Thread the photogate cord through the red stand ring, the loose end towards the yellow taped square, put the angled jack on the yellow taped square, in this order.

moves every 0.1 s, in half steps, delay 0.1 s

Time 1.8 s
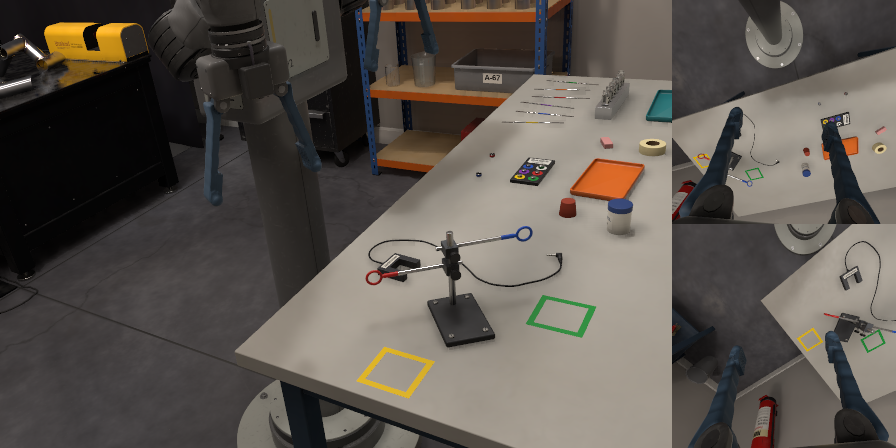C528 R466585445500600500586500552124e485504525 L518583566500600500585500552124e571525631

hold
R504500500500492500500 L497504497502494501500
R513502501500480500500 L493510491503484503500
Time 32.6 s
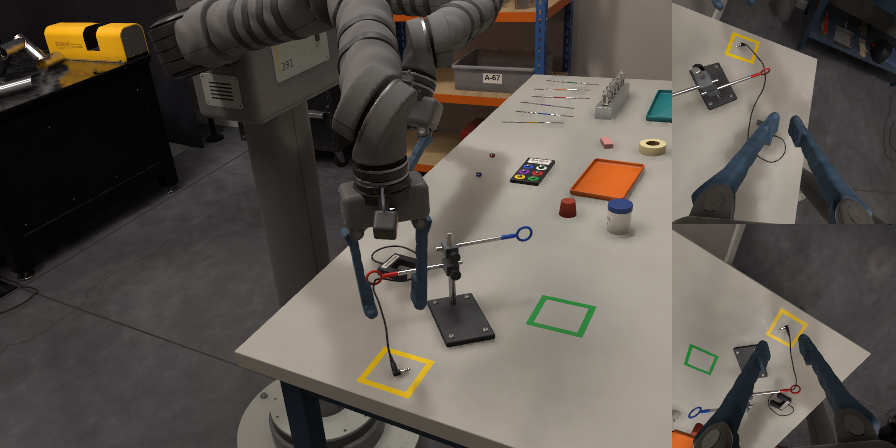C528 R503623426500600500401500485046e495540508 L501616491460581456413482547016e559564596

hold
hold
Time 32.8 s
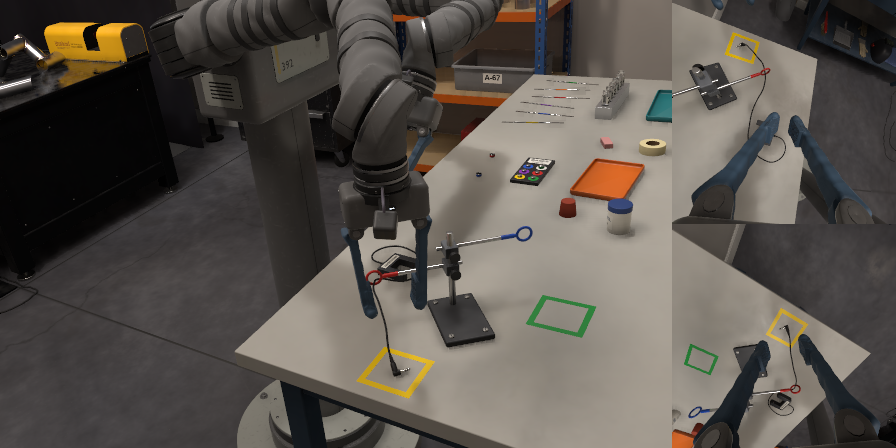C528 R503623426500600500401500485046e495540508 L501616491460581456413482547016e559564596

hold
hold
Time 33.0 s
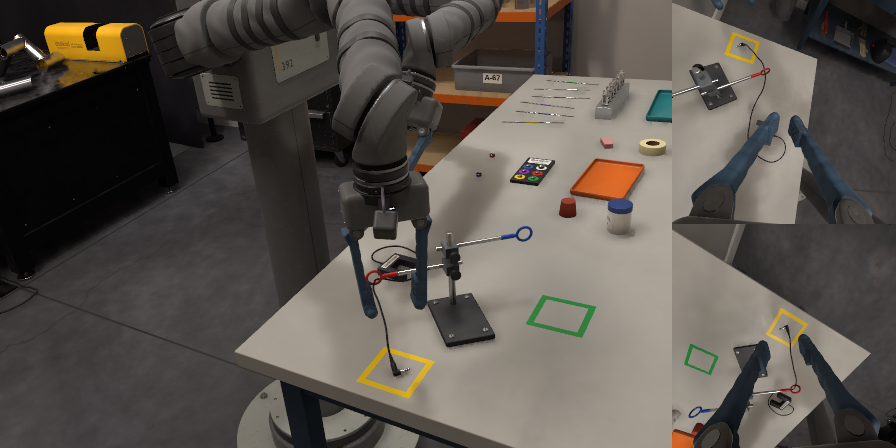C528 R503623426500600500401500485046e495540508 L501616491460581456413482547016e559564596

hold
hold
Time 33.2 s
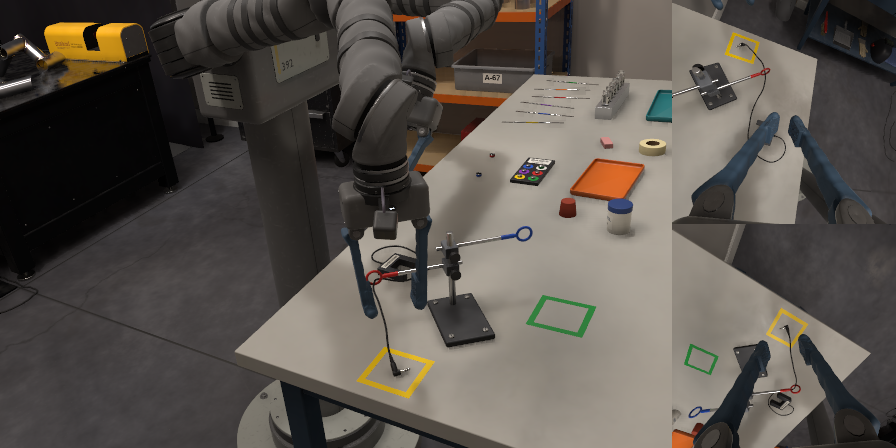C528 R503623426500600500401500485046e495540508 L501616491460581456413482547016e559564596

hold
hold
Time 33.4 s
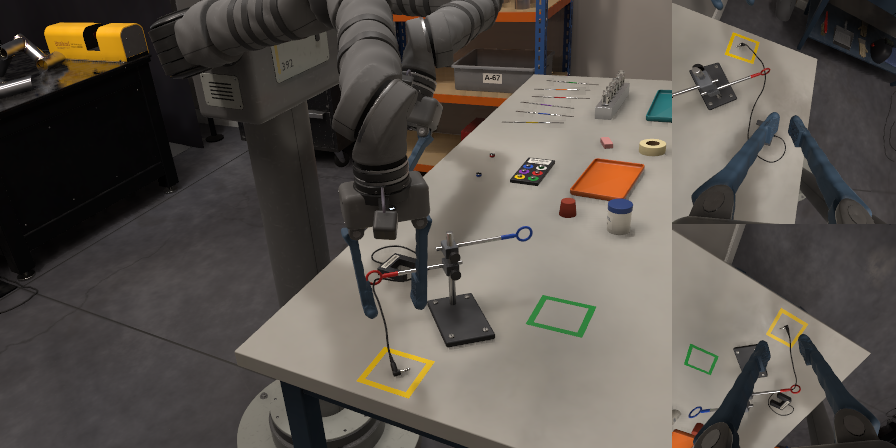C528 R503623426500600500401500485046e495540508 L501616491460581456413482547016e559564596

done
